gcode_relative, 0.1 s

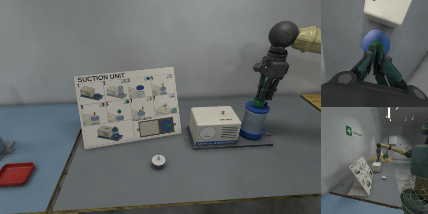R 568 -494 204, 0 1 -100, 81 -59 -1, 7. Base. Camera 276 263 597, 66 -52 -54, -63 -78 -1

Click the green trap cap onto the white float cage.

G91 G1 X-0.6 Y0.4 Z-2.6 A0.0 B0.0 C0.0 S0.4
